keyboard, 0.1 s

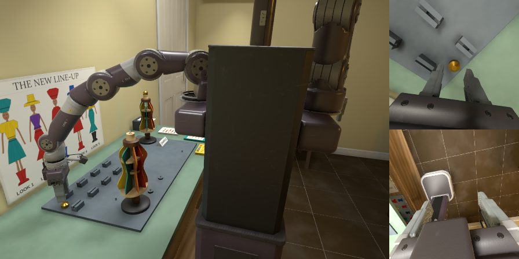R 532 271 907, 0 100 0, 96 0 -26, 94. L -482 553 740, 0 100 0, 26 0 -97, 42. Base. Camera 621, 1 35 94, 100 -2 0

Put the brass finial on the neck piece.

L> f7
